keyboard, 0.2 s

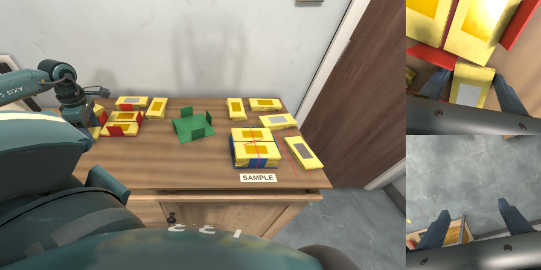R 455 241 -128, 1 100 1, 9 -1 100, 76. L -377 405 421, -1 100 -1, 20 0 -98, 69. Base. Head 35 45. Camera 1280, 0 71 71, 100 0 0

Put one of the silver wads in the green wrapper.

L> x3
